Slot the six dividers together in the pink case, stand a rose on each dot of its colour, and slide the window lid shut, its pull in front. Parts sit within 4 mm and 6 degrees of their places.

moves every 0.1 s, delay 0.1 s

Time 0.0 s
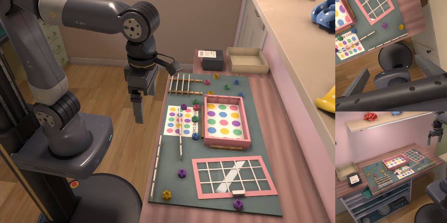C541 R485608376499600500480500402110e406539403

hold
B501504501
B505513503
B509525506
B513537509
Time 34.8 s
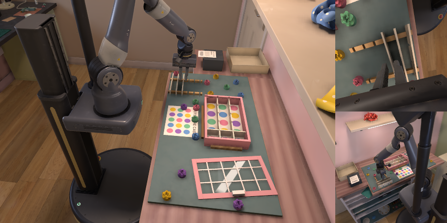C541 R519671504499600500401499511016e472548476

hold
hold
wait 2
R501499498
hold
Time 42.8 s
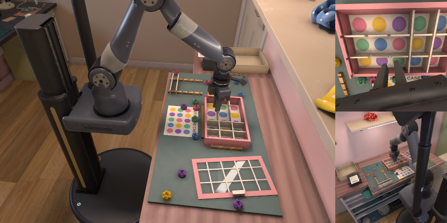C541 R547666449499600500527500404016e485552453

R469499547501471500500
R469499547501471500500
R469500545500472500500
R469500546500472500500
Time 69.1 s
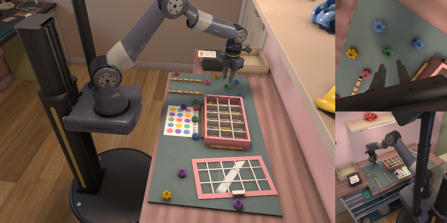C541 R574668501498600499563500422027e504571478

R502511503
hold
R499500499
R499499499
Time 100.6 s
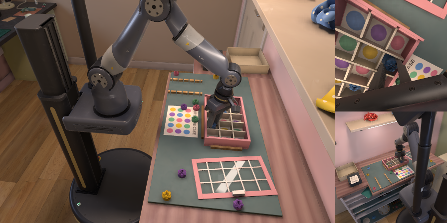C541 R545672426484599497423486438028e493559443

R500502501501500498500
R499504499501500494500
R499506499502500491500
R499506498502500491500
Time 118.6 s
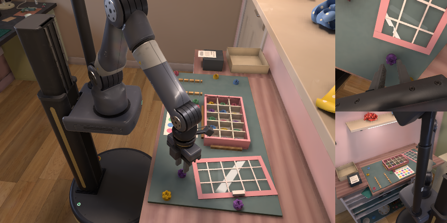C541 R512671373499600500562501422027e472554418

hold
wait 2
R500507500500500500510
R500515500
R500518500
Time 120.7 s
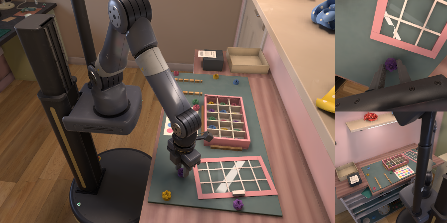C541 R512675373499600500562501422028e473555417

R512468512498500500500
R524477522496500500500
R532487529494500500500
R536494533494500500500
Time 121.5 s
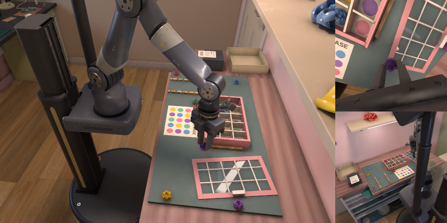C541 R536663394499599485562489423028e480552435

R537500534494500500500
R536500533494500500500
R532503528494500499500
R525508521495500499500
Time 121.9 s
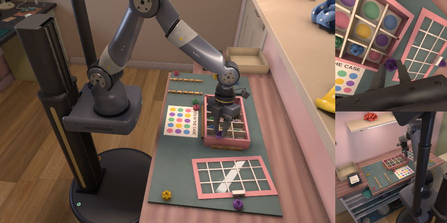C541 R552663408499597475563482424028e489556442

R515513510
R506515500499500500500
R500512496
hold
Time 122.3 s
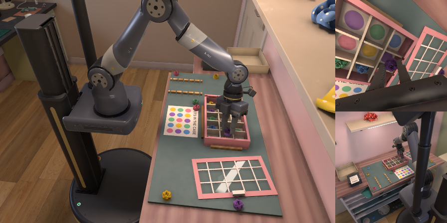C541 R558669411499596472563479425028e495560443

hold
hold
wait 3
R498499499
hold
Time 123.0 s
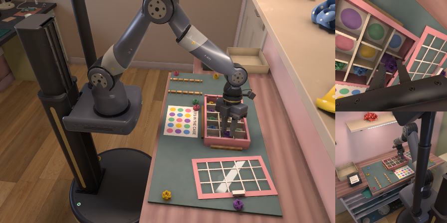C541 R557670411499596472563479425028e494560443

hold
hold
R500503501
R500505503
R499505502
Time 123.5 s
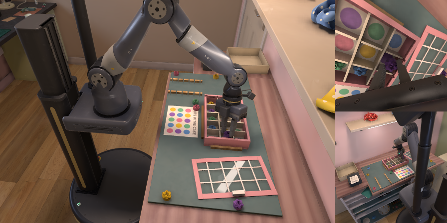C541 R557671411499596472563479425028e495560443

R499503501501500500500
R497502500503500500500
R496501501505500499500
R497502500506500500500
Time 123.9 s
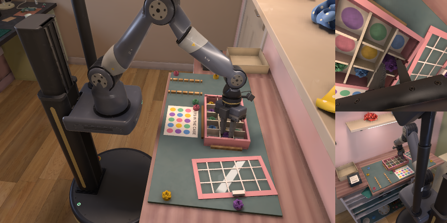C541 R557672412499597476563481424028e495560442

R498503500508500500500
R499505499511500500500
R499506499513500500500
R500508499513500500500
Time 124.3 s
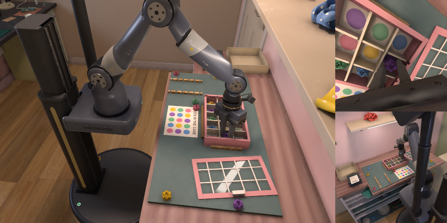C541 R557674412499600491563493422028e495562437

R500506499510500500500
R500503500
hold
R499501500500500500500
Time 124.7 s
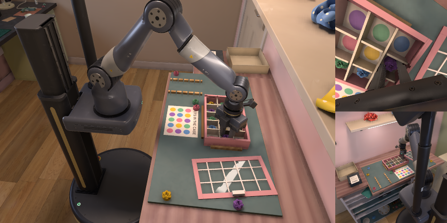C541 R557676412499600500563500422028e496564434

hold
R499499500500500500503
hold
hold
hold
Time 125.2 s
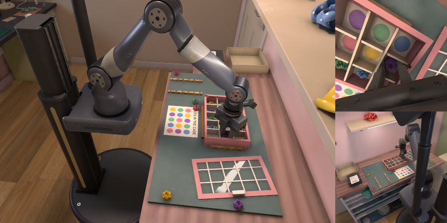C541 R557676412499600500563501422030e496564434

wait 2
R499499500500500500497
hold
R499496500
R499491500
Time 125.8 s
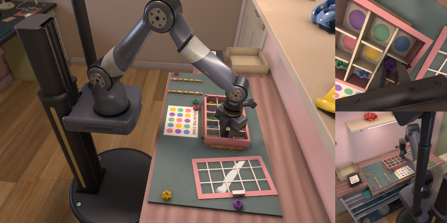C541 R557676412499600500563501422027e496563434

R499484500
R500478500
R495477495
R488482488
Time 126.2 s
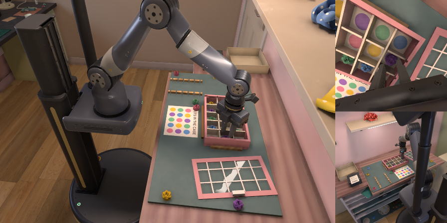C541 R556668411499600500563501422027e493560435

R479487478
R470493470
R465497464
R463499462
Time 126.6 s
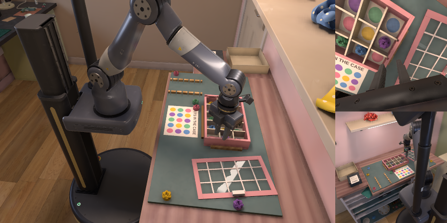C541 R545664399499600500563501422027e485556431

R463500463
R463500462
R463499461
R463500462
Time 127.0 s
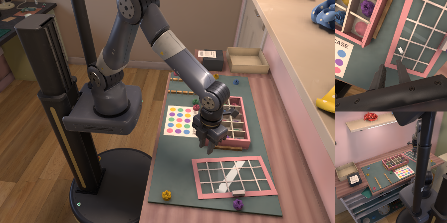C541 R529664383499600501563501422027e477554424

R463500463
R463499462
R464499463
R464500463
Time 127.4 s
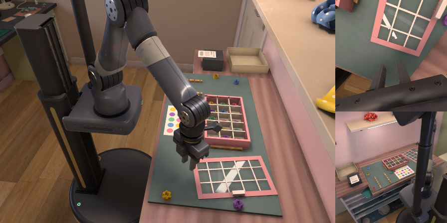C541 R513664367500600501563501422027e470554418

R465503464
R468509468
R476514476
R488516487
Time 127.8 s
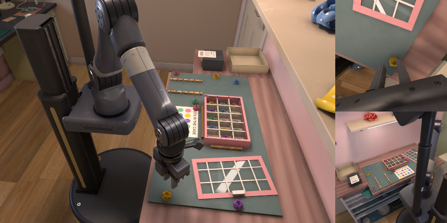C541 R500668353500600501563501422027e466557410

R496513496
hold
R499500501
hold
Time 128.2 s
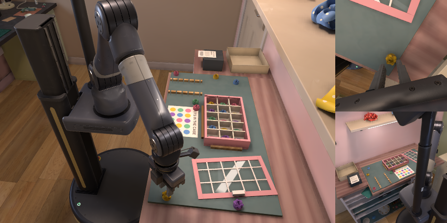C541 R499671352499600501563501422027e466558408

hold
hold
hold
R501500501
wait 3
R500507500500500500511
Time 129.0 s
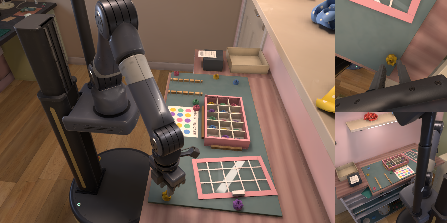C541 R499672352499600500563501422027e467558408

R500514500
R500517500
R499515501
R500508501
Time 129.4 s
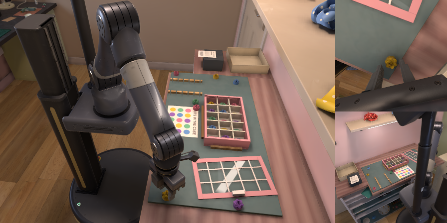C541 R499677352499600501563501422038e468561405

R500502500
R500500500
hold
R499499501500500500488
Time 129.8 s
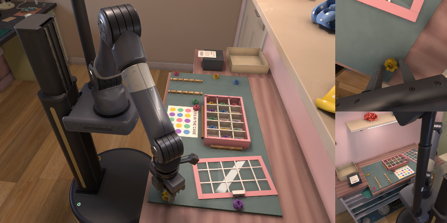C541 R499679352499600501563501422038e469562404

hold
hold
hold
R500498500
R500490500
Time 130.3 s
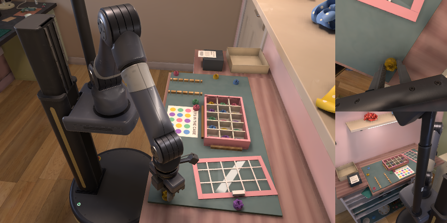C541 R499679352499600501563501422028e468562404

R500481501
R503470506
R509465512
R519473524501500500500
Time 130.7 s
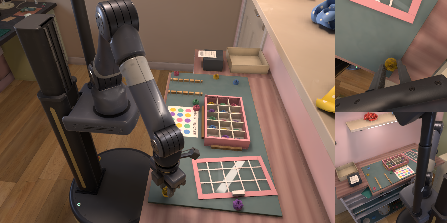C541 R500669354499600500563501422028e466556411

R528485536502500501500
R533494543
R534498545502500501500
R534499544502500501500
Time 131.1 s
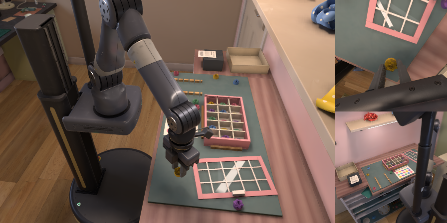C541 R513663369498600502562503422028e471553420

R533500543502500501500
R534500544502500501500
R534500544502500501500
R534499544502500501500
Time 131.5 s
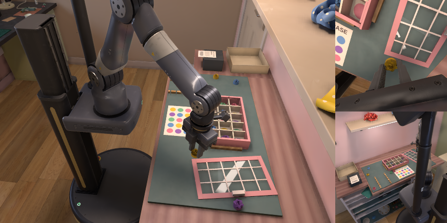C541 R528663388496600504562506422028e478554427

R533499543502500501500
R534499544502500501500
R533500544502500501500
R534500544502500501500
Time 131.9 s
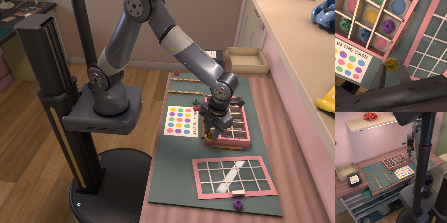C541 R542663406493600507562509422028e486556434

R533501542502500501500
R528506536502500501500
R521512528
R512516516
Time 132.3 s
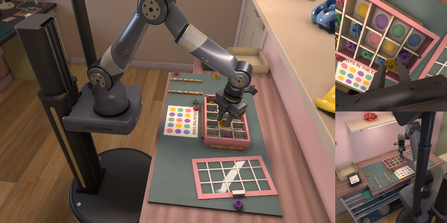C541 R556665423491599509562512422028e495561439

R503516505
R499510500
R499503499
hold
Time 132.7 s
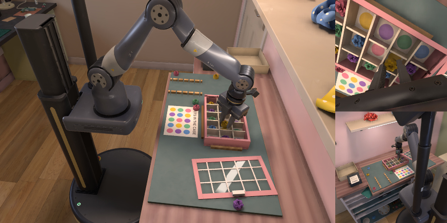C541 R558671426491599509562513422028e497563439

hold
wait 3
R498499499
hold
hold
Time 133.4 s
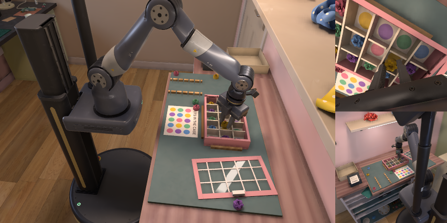C541 R558671425492599509562512422028e497563439

hold
R500502500
R500504500
R501504498
R502502496
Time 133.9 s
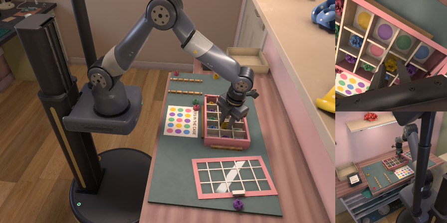C541 R558672425492599509562512422028e498564439

R501502496
R500503498499500499500
R499504500496500496500
R499506501494500494500
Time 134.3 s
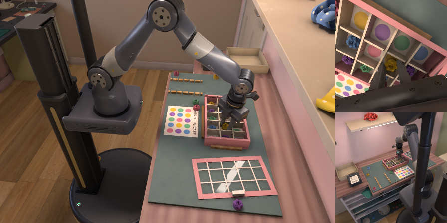C541 R558674424494600507562509422028e498564439

R498506501494500495500
R498505501496500497500
R499503501498500498500
hold
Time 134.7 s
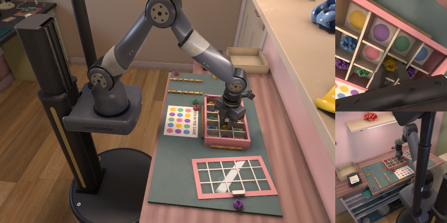C541 R558676425499600500562501422028e497562441

hold
hold
R499499500500500500503
hold
hold
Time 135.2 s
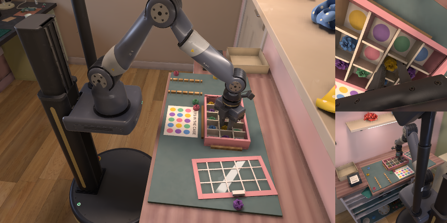C541 R558676425499600500562501422030e497562441

hold
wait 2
R499499500500500500497
hold
R499493500
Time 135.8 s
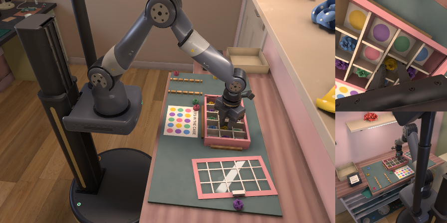C541 R558676425499600500562501422027e497562441

R499482499
R496476504500504500500
R490479512500512500500
R483485522500522500500
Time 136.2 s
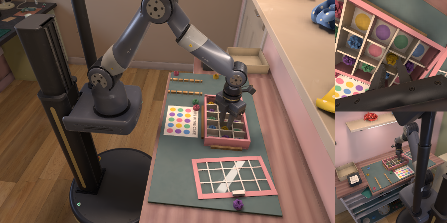C541 R557668427499600500556500417027e492558443

R478492529500530500500
R475497535500535500500
R474499536500537500500
R473499536500537500500
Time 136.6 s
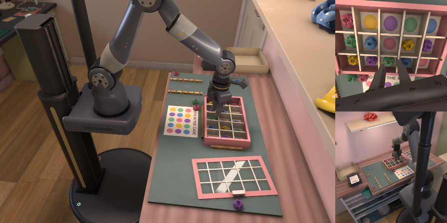C541 R547666441499600499510500401027e484552450

R473499536501537500500
R475500534501536500500
R476501532501535500500
R479503527500529500500
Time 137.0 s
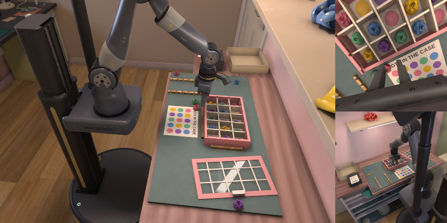C541 R536667456500600500458499409027e477548456

R485505519500520501500
R492505510501511501500
R497502503501504500500
hold
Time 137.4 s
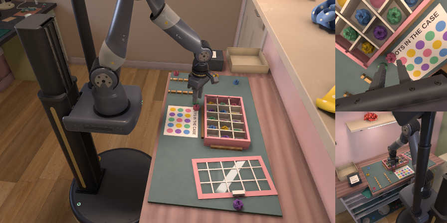C541 R532668461499600500441499420027e476547458

hold
R500500500500500500506
hold
hold
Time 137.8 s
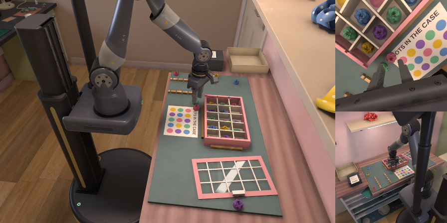C541 R532668462499600500441499420033e476547458

hold
R499502499
R500506499
R500510499
R500512499
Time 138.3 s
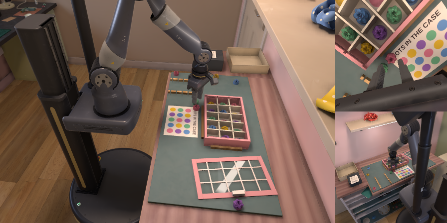C541 R532671461499600500441499419033e478548458

R499512499
R499512499
R500512500
R500511500
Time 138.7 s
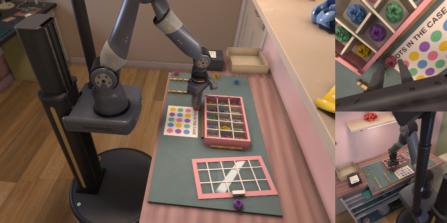C541 R532676461499600500441499419033e482550459

R499508500
R499503499
hold
hold
hold
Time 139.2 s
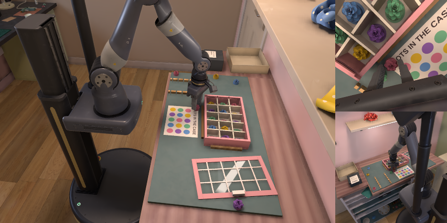C541 R532679461499600500441499419033e484551459

R500500500500500500493
hold
hold
hold
R499494499500500500497
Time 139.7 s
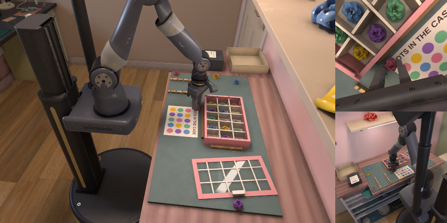C541 R532679461499600500441499419028e484551459

R499486499
R499476499
R500469500
R504471496501501499500
